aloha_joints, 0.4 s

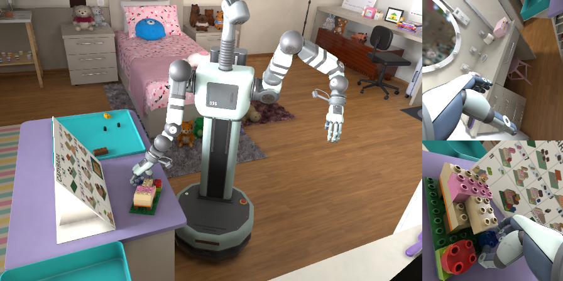R joints 125 -11 0 106 27 -1 63, 515 -268 801, 1 1 -100, 54 -84 0, 16, tips 14 19 91, 15 58 91, 6 38 53, -9 36 47. L joints 154 3 -86 121 -71 -20 -37, 324 460 1040, 0 0 -100, -100 0 0, 81, tips 13 10 103, 18 -89 104, 3 -90 105, -11 -90 102. Torso joints 662. Base. Camera 1516 100 1688, -84 -8 -53, -14 99 6
[2.691, 0.055, -1.506, 2.118, -1.237, -0.354, -0.646, 1.00, 0.013, 0.010, 0.103, 0.018, -0.089, 0.104, 0.003, -0.090, 0.105, -0.011, -0.090, 0.102, 2.180, -0.197, 0.008, 1.859, 0.477, -0.022, 1.100, 0.20, 0.014, 0.019, 0.091, 0.015, 0.058, 0.091, 0.006, 0.038, 0.053, -0.009, 0.036, 0.047, 0.662, 0.000, 0.000, 0.000]

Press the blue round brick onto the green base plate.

[2.691, 0.055, -1.506, 2.118, -1.237, -0.353, -0.646, 1.00, 0.013, 0.010, 0.103, 0.018, -0.089, 0.104, 0.003, -0.090, 0.105, -0.011, -0.090, 0.102, 2.172, -0.198, 0.008, 1.855, 0.478, -0.019, 1.102, 0.01, 0.015, 0.027, 0.088, 0.016, 0.049, 0.088, 0.006, 0.037, 0.053, -0.009, 0.036, 0.047, 0.662, 0.000, 0.000, 0.000]
